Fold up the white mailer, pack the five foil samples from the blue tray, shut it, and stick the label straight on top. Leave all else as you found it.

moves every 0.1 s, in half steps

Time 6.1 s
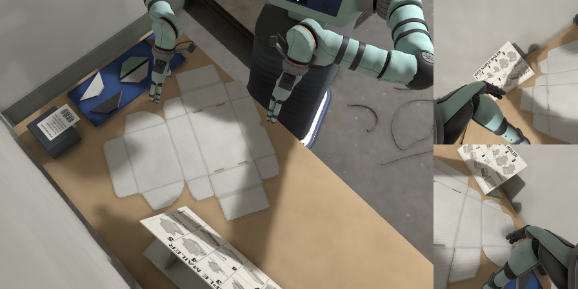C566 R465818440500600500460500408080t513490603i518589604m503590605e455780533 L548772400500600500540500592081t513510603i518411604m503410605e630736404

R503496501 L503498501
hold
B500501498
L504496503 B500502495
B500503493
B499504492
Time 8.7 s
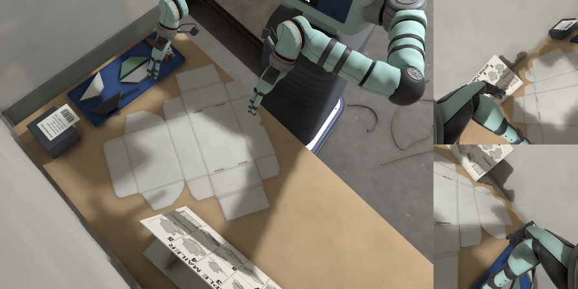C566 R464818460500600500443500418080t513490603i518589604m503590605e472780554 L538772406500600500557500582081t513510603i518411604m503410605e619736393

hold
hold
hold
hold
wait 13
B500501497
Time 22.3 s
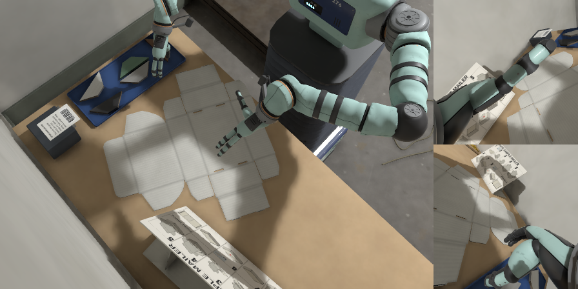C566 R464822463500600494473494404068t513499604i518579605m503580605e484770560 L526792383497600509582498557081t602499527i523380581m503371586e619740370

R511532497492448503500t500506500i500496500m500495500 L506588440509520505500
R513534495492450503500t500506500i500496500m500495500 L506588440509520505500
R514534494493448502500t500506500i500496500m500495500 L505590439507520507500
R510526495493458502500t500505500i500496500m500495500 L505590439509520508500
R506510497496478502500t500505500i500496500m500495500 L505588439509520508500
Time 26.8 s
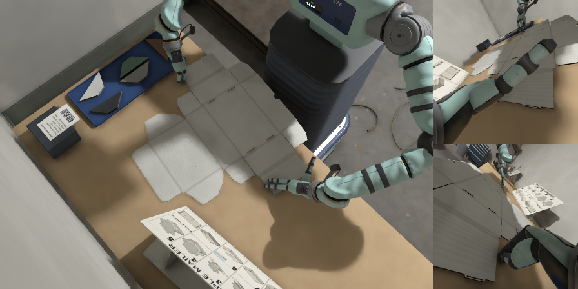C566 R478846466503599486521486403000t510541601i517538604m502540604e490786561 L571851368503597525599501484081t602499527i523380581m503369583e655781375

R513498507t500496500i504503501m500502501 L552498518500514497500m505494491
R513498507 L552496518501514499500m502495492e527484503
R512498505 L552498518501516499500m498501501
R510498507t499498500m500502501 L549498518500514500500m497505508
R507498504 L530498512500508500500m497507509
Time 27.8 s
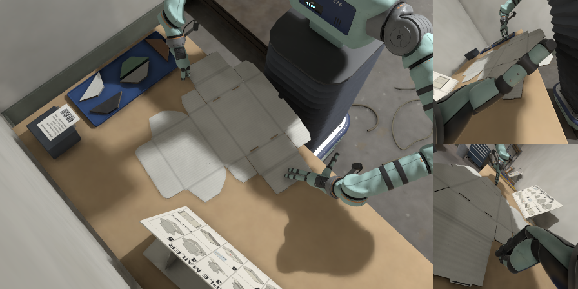C566 R482840466504599486522486404000t511538600i520539604m503541605e490782562 L583846372506596526595503469081t602499527i523380581m503375590e663776376

R576446489490486496500i501503501 L440488477516512523500m501496496
R603478483487480493500 L428512477519514529500
R615492482488476492500 L423524477521514533500e396582515
R618494481488476492500 L426526480521514533500m500499499e381580526
R618494481486476492500 L453518492513510521500e414548522
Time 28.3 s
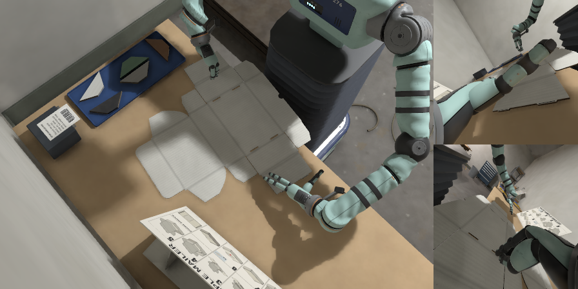C566 R509833461511597478538475411000t510537600i521540605m502542605e491785562 L563848366485588545585534460081t602499527i523380581m504371586e639793379

R620494483486476492500 Le465518511
R621494484487476493500 L500498503
R622494483487476493500i500501500m500499500e527564465
R618496481488476492500e531568461
R610502482488478492500t499500501
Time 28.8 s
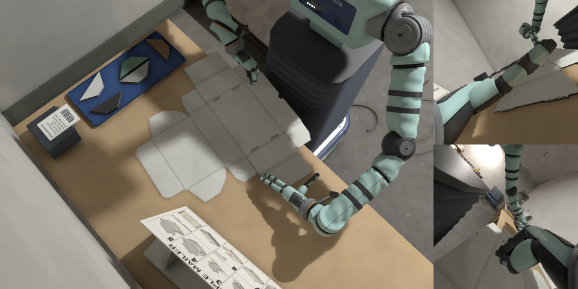C566 R541832455523593470555462425000t510536600i520539604m502542605e497801554 L561850366483587546583537460081t602499527i523380581m504371586e635795381

R573522489491484495500
R532542497t499500501i500502501
R509534503
hold
hold
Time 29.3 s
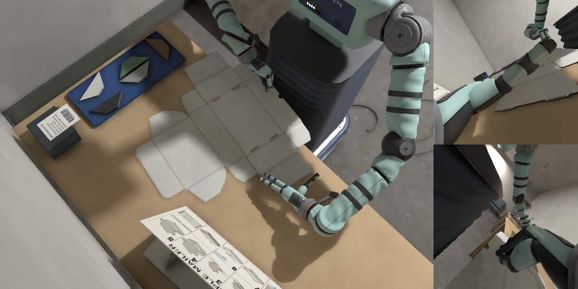C566 R552839453527591468559458431000t510537601i520540605m502542606e503808551 L561850366483587546584537460081t602499527i523380581m504371586e635795380

hold
R500498500i500499500
hold
R497480506i499499500 L501480501499498499500
R489444517501498501500 L506444500496494493500e538484492
R474436536506498505500m501498499 L513430498490490485500
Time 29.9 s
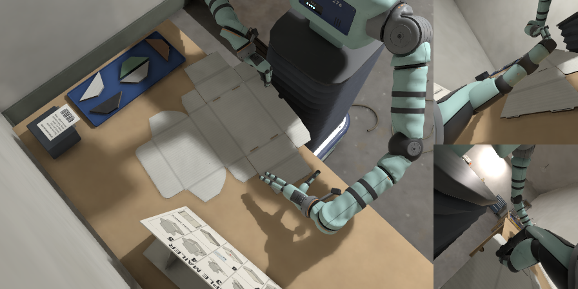C566 R550833455527591469559459431000t510537602i519540605m502542606e500805552 L561845365485588544585534461081t602499527i523380581m504371586e639794379

R454466561509498508500t499500500 L520450494483484474500
R441496579512496511500e471414566 L522472491479478467500
R437506586513494512500e481408567 L524482489476478464500
R434506586513496512500i500499500e488402563 L519486491481482471500
R434506586515496511500e495400555 L510492495491490486500
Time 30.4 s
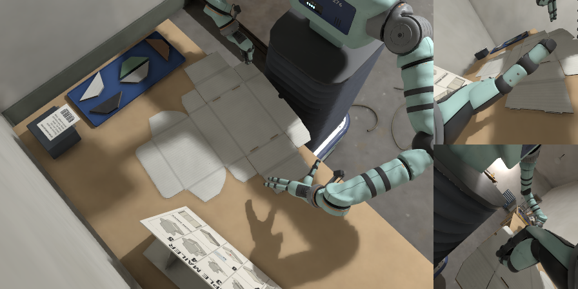C566 R533831478517597480565474429000t510537602i519540605m503542606e493781569 L567837362506597525597501475081t602499527i523380581m503371586e650781375

R435506584516496512500 L504496498
R435506584515496514500
R449504570512496511500m500499499
R474502536
Ri499499499
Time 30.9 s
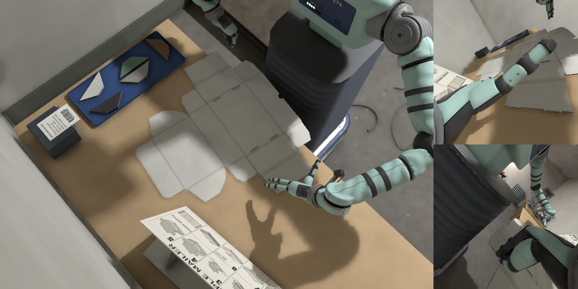C566 R520832494510599490569486429000t510537602i519540605m503542606e494759577 L568837362506597525597500475081t602499527i523380581m503371586e651781374

hold
hold
hold
hold
R500498506
Rt499499500
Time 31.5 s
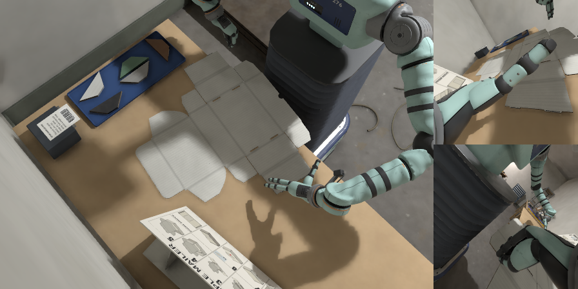C566 R520832494510599490569486429000t509537602i519540604m503542606e494759578 L568837362506597525597500475081t602499527i523380581m503371586e651781374

hold
hold
R494532500 L505532507
R489562498 L509562511
R491552497 L507552510
R496530499 L506530505
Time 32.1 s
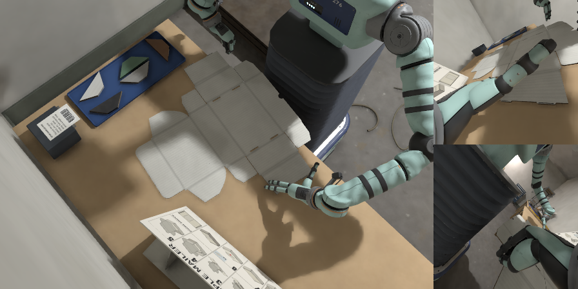C566 R518842493510599490569486429000t509537601i519540604m503542606e496769577 L569847363506597525597501475081t602499527i523380581m503371586e650786376

R499520499 L506520503
R499518499 L509518505
R494510500 L519510512500502500500
R490500505 L532500519500504500500
R489496506 L540498521m500502501
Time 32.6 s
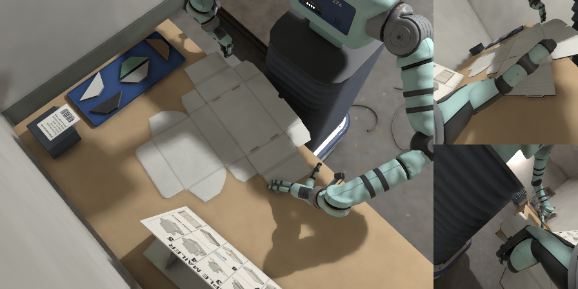C566 R517846493510599490569486429000t509537601i519540604m503542606e496773577 L573851365506597525596501474081t602499527i523380581m503370584e654788378

R492498506 L542498523500504500500m501501500
R493498504 L542498523501504499500m501501500
R490496505 L541498524501504499500m501503503
R490498505 L539498523m501504505
R490498505 L536498520500504500500m501505506
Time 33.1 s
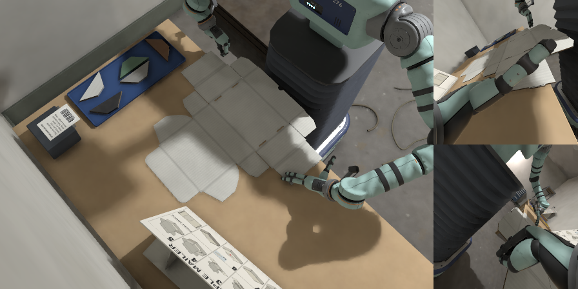C566 R514846495510599490569486429000t509537601i519540604m503542606e496772577 L584851371507597525596501471081t602499527i523380581m504371584e664785380

L523498513m501505507
R500494503 L510496504m500506508
R504484504 L500486497m499505506
R512470505 L490474493m498504504
R522446491499500499500 L471468484506504505500m498499499
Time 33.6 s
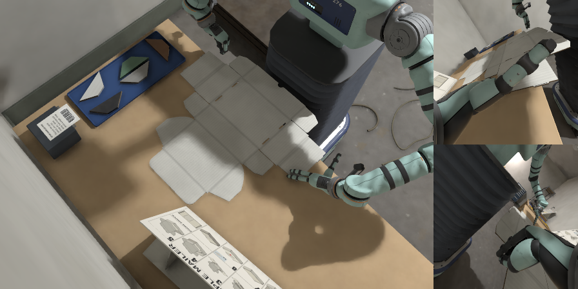C566 R513844495510599490569486429000t509537601i519540604m503542606e496768578 L586849372507597525595501470081t602499527i523380581m504375591e666783380

R534430469494500495500 L451470476510508515500m500496495
R552452444491502492500 L435492475516512523500m501496495
R568480424488504489500 L427514479521514530500m501498497
R576490415487504488500 L423524480521514533500m500496495
R578492416485504486500 L427524481520514532500m500496495
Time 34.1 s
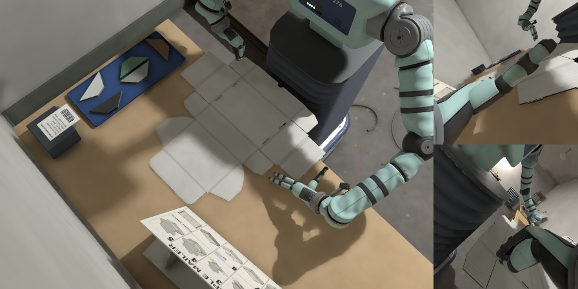C566 R529833479517597482566476429000t509537601i519540604m503542606e493777570 L567848366489591541588528462081t602499527i523380581m504374589e645794380

R579492418485504486500 L456514492511508521500e414528513
R580492416487504488500 L486502501502502507500
R580494416485504489500 L503498503
R575502422485504489500e544596432
R549526450491504492500e544570459
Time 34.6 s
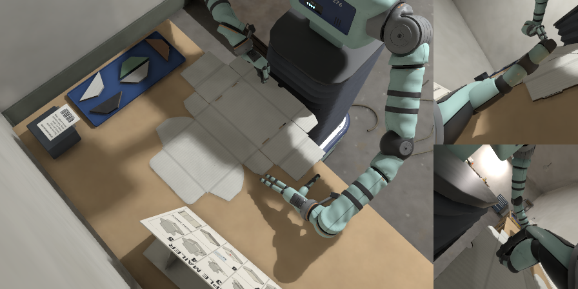C566 R550832456527592470560460431000t509537601i519540604m503542606e498803552 L562850365483587546584538460081t602499527i523380581m504372587e635797382

R521544481
R506532497
R501510501
hold
hold
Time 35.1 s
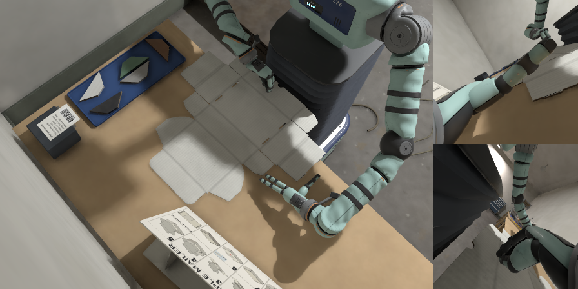C566 R552839453528591468559458431000t509537601i519540604m503542606e502808550 L561850365483587546584537460081t602499527i523380581m504372587e635797382

R486460503501502501500 L517458511497504497500e534498499
R465428506503506503500 L538422521494508495500e571486495
R437448509507512504500 L568438539488516492500
R410484512509518505500 L593474556485522486500
R394500511509520505500 L603488563484524485500
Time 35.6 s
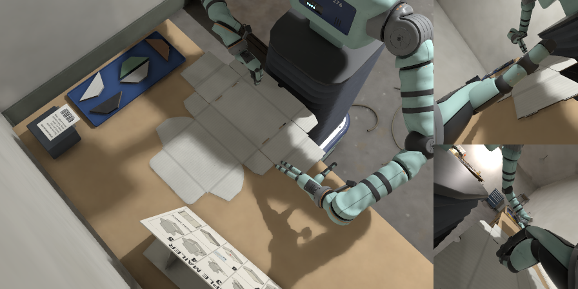C566 R539829454522593470553463424000t509537601i519540604m503542606e495798554 L576839372494592539581527448081t602499527i523380581m504372587e654793382

R391502511512520505500e478452526 L606490563484524485500
R391502511512520505500 L606492563485524484500
R393504512510520507500 L606492560485526484500
R393502512510520507500 L607490561485526484500
R393502512512522508500 L598492559485524484500
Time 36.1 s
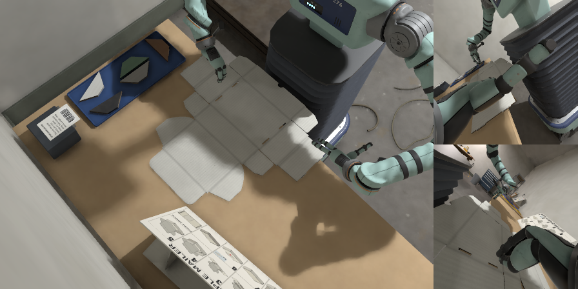C566 R508831458513596477540473412000t509537601i519540604m503542606e490785559 L605838387514597522570506428081t602499527i523380581m504372587e678781386

R393502512512522508500 L561494537491516489500
R393502512510520507500 L522496515
R394504511510520507500
R401504509512520505500
R441500508507512504500 Lm500499498
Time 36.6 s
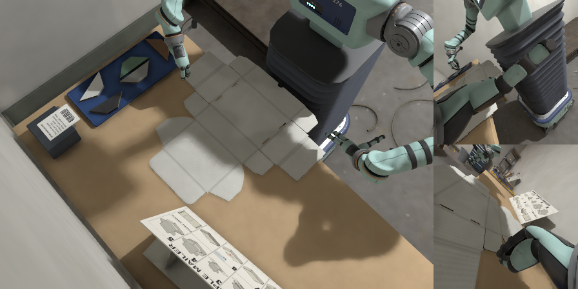C566 R479832461505599485523485404000t509537601i519540604m503542606e486779559 L613837392520597517565500424081t602499527i523380581m504372587e683776388

R482498505
hold
hold
hold
hold
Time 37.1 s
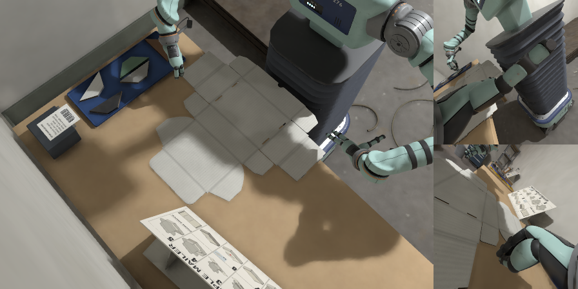C566 R476832461503599486521486403000t509537601i519540604m503542606e486779558 L613837392520597517565500424081t602499527i523380581m504373588e683776388

Lm500497496
R503498500
hold
hold
hold
R504530504 L498532496
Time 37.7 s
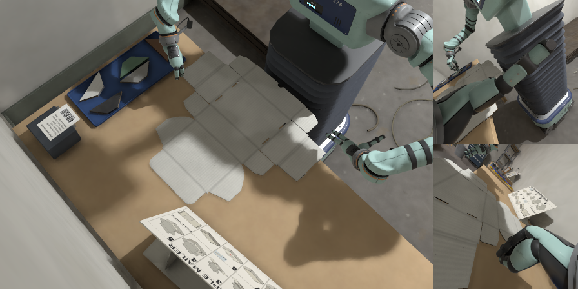C566 R477832461503599486521486403000t509537601i519540604m503542606e486779558 L613837392520597517565500424081t602499527i523380581m504372588e683776388

R507562507 L494562492
R507554507 L493552493
R506530505 L496530496
R506520505 L499520499
R506516505 L500518500
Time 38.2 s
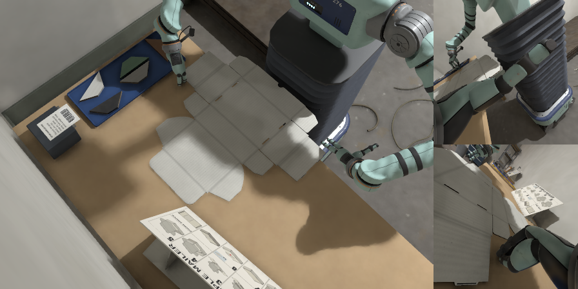C566 R478845462504599486521486403000t509537601i519540604m503542606e489786558 L611849390520597517565500424081t602499527i523380581m504372588e679785389

R507508510 L499510499
R510502512 L496500496
R512502514 L497496494
R510502515m500499500 L498498496
R512502517 L497498497
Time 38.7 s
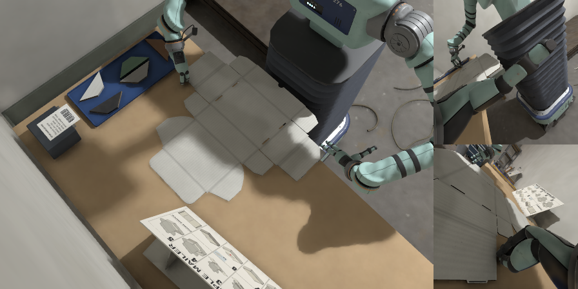C566 R480846465503599486521486403000t509537601i519540604m502542605e490785560 L611851389520597517565500424081t602499527i523380581m504372587e678786389

R512502517 L497496497
L499496499
R504500504 L500494500
R499488499 L504484504
R498472496 L503472506500498500500
